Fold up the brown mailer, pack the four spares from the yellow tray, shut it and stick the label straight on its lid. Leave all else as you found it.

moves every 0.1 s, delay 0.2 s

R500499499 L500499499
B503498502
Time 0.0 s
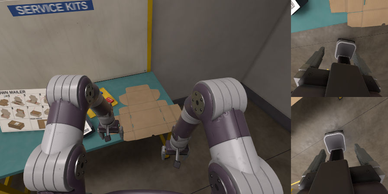C544 R536678325500600501600500499094e539554304 L455676351500600501600500498094e455559314

B510494506
B520489512
B530483518
B539477524
B547473529
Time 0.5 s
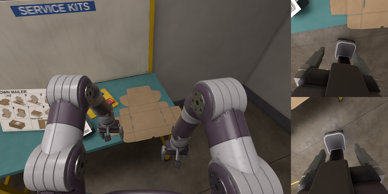C544 R536677326500600501600500499094e540554304 L456676352500600501600500498094e455559315

B554470532
B558469535
B559468536
B559467536
B558468535
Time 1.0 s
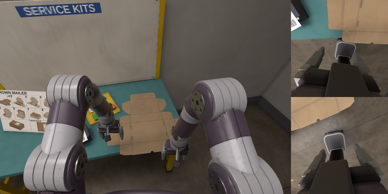C544 R536678326500600501600500499094e538554301 L455676352500600501600500499094e454559312

B555470533
B549473530
B541476526
B532481520
B523487514
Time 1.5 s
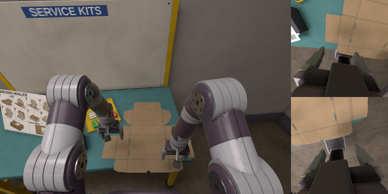C545 R535678325500600501600500499094e538554301 L455676351500600500600500499094e453559311

B513493508
hold
hold
hold
hold
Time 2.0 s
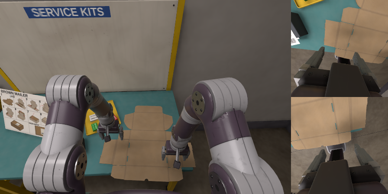C544 R536678325500600501600500499094e539554304 L455676351500600501600500499094e455559314

hold
hold
hold
hold
hold
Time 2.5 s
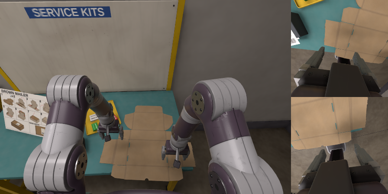C544 R536678325500600501600500499094e539554304 L455676351500600501600500499094e455559314

hold
L500499499
L500498498
hold
hold
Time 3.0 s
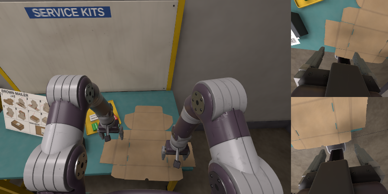C544 R536678325500600501600500499094e539554304 L455676351500600501600500499094e455559314

hold
hold
R512505518500500500487 L519506495500500500495
R524511537500501500474 L537513491500501500491
R531514547 L547516489
R532515547500501500487 L548516489499501500495
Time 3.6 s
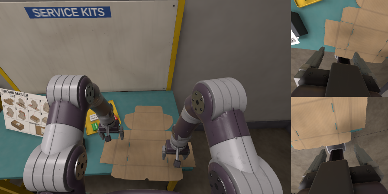C544 R538678328500600501600500499081e541555306 L458677351500600501600500499094e457560315

R531514546500501500500 L547515488
R528512543 L542514488
R517507528 L526509492
L510503496
R500499500
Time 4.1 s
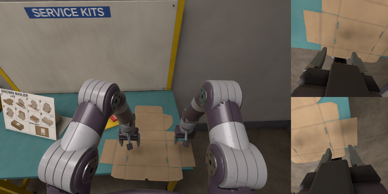C544 R554686354499600499600501497055e552569321 L483686345499600500600501497080e473566316

hold
hold
hold
R500500500
L500499500
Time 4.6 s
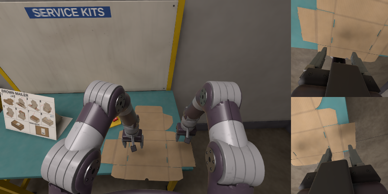C544 R555687355500600500600500497055e552569321 L484686344500600500600500497080e474566316

hold
hold
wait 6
L499499498
hold
hold
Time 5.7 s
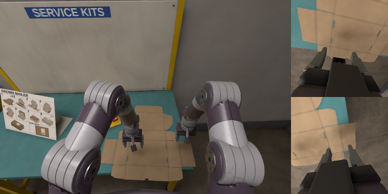C544 R554687355500600500600500497055e552569321 L484686345500600500600500497080e474566316

hold
R505513512500500500484 L502519504
R510528525500500500468 L505539509
R513536532 L507549512
R513536532500500500485 L508549512
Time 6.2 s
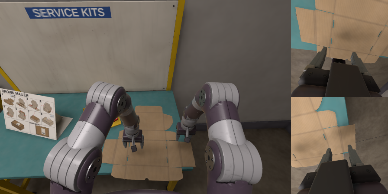C544 R556690359500600500600500497037e553571323 L485691346500600500600500497080e475568318

R512535530 L507548510501501500500
R511535528501500500493 L506545508
R508539522 L504532505
R504541516 L501519502
R501532508 L500511500
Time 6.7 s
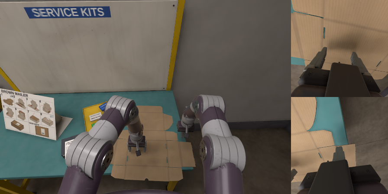C544 R562709374500600498600500497000e556594333 L488716351500600499600500497080e479591327

R499518502 L499509498
R498507500 L499505498
R499502499
hold
hold
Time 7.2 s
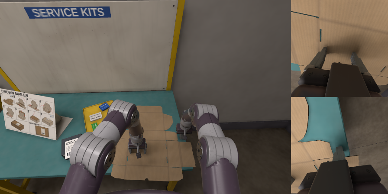C544 R563721378500600499600500497000e557609336 L488721352500600500600500496080e480598329

hold
L500500500
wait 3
L500502500
L500503500
L499504500
hold
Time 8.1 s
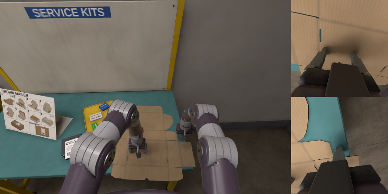C544 R563721378500600500600500497000e557609336 L488721352500600500600500496080e480598330

hold
R493502499 L499506500
R488502499 L499508500
R489502499
R494502500
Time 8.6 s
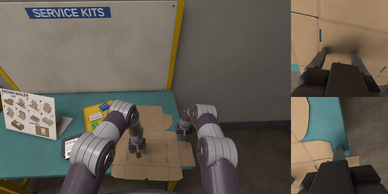C544 R562721379500600500600500497000e556609337 L488721353500600500600500496080e479599330

hold
hold
R496502500
R495502500
hold
hold
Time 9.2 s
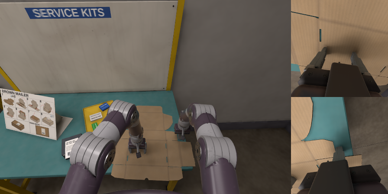C544 R560721379500600500600500496000e555609337 L488721353500600500600500496080e479599331

hold
R496502500
R495502500
hold
hold
R497499501500500501500
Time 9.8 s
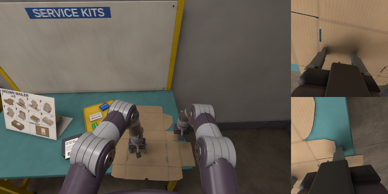C544 R559721379501600500600499497000e554609337 L488721353500600500600500496080e479599331

R497496501
R497491501
R497488500
R496487500
R495486500
R493485500
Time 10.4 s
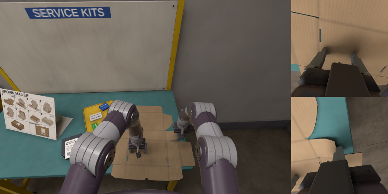C544 R558717379500600500600500497000e554606337 L488721353500600500600500496080e479598330

R491485500
R489486500
R488487500
R485489500
R481491500
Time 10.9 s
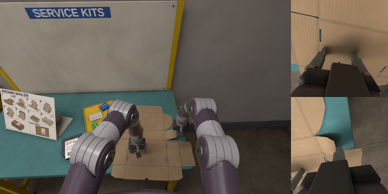C544 R555709379500600500600500496000e551598336 L488721353500600500600500497080e479599330

R475493501
R469496501
R465498502
R463500502
R464508501
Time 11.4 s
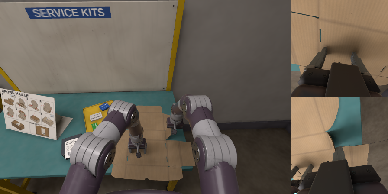C544 R544705379500600500600500497000e546596335 L488721353500600500600500496080e480599330

R468516501
R476525500
R483528500
R491523500500500500500
R496514500
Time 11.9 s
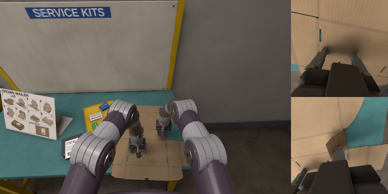C544 R529713379500600500600500496000e536602335 L489721353500600500600500496080e480598330

R499506500
R502500500
R513483500
R525469500
R538471500
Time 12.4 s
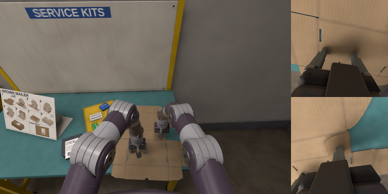C544 R527718379500600500600500497000e534608336 L489721353500600500600500496080e480598330

R546483497
R545494485
R537499472
R528501459
R520501452
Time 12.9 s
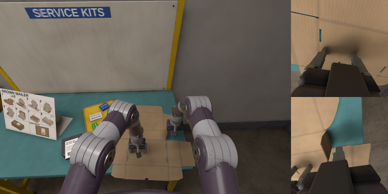C544 R547708375499600500600501496000e546596335 L488721353500600500600500496080e479598330

R516501449
R515501448
R514502447
R511504447
R507506447
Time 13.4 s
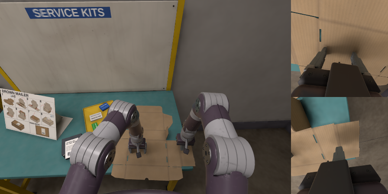C544 R558709350500600501600501497000e554587329 L488721353500600500600500496080e480599330

R503510448
R499520456
R497529467
R497525482
R498515493
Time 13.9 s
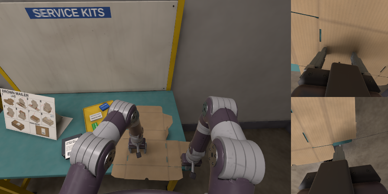C544 R560716325499600500600501497000e560588325 L488721353500600500600500496080e480599331

R499506499500500499500
hold
hold
hold
hold
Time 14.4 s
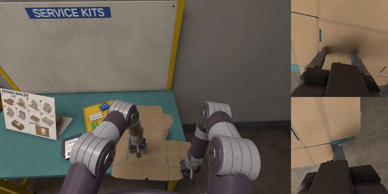C544 R559722322500600500600500497000e560595327 L488721353500600500600500496080e480599330

R499500501
R499499502
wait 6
R496501503
R492501504
R494500504
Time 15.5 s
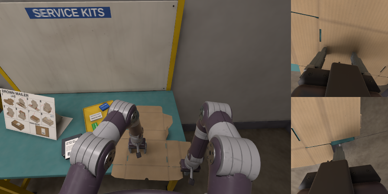C544 R559722322500600500600500497000e559595327 L488721353500600500600500496080e480599330

R497500502
hold
hold
R499500500
R497499500
hold
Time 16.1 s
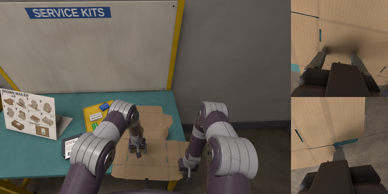C544 R557722323500600500600500497000e557596327 L488721353500600500600500496080e480599330

hold
hold
R498500501
R497500501
hold
hold
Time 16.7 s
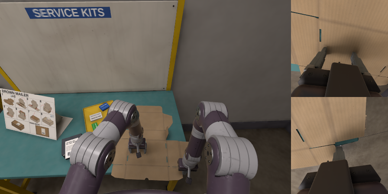C544 R556722323500600500600500497000e556595327 L488721353500600500600500496080e479599330

R498497501
R497494501
R497491501
R496489501
R496488501
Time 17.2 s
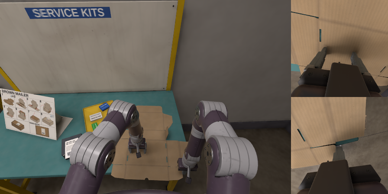C544 R556720323500600500600500497000e555593327 L488721353500600500600500496080e479599330

R496487501
R494485501
R492484501
R490485501
R489486501
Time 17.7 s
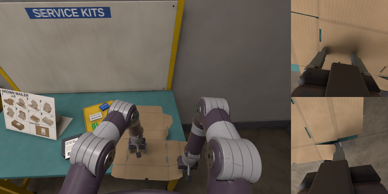C544 R554714323500600500600500497000e554588325 L488721353500600500600500496080e479599330

R486487501
R483489502
R477492502
R472494502
R467497502e470497500 Le501507500
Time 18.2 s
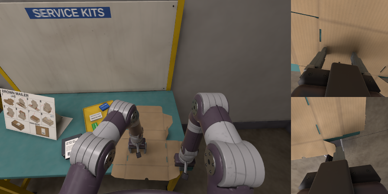C544 R549707324500600500600500497000e548580323 L488721353500600500600500496080e479599331

R464501502
R465509502
R469517501
R476525501
R484528500
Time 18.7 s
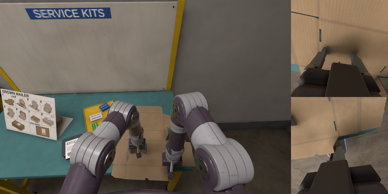C544 R532707324500600500600500497000e532581322 L489722353500600500600500496080e480600330

R491523500
R497515500
R499507500
R502500500
R512483500
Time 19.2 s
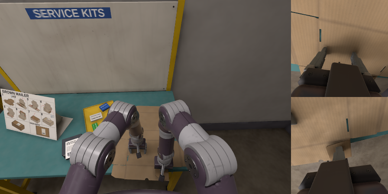C544 R524718325500600500600500497000e524592324 L489722353500600500600500496080e480599330

R524469500
R536472499
R544483500
R548495506
R548502513
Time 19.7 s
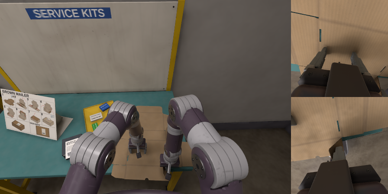C544 R533710324499600500600501497000e533583323 L489722353500600500600500496080e480600330

R545506521
R542506529
R540506532
R539506533
R540506533
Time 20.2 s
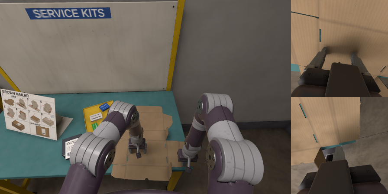C544 R557710332500600500600500497000e556584325 L488722353500600500600500496080e479599330

R540508532501500500500
R534518527
R524527521
R512524512e507528502 Le501508502
R503515505
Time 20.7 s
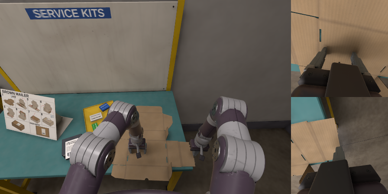C544 R579717349499600500600501497000e572596328 L488722353500600500600500496080e479599330

R499506500
R499501500
hold
hold
hold
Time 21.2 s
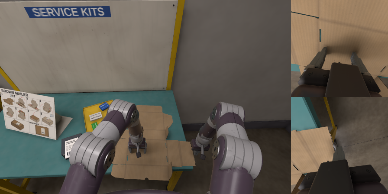C544 R581721351500600500600500497000e572599328 L488720353500600500600500496080e480598330

hold
hold
R495500500
R492501501
R493500501
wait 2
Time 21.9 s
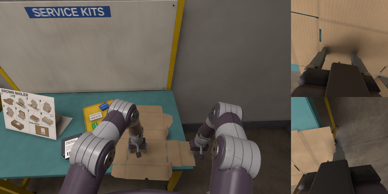C544 R579721351500600500600500497000e571599329 L488720353500600500600500496080e479598330

hold
R498497500
R497494500
R497491500
R496489500
R496487500
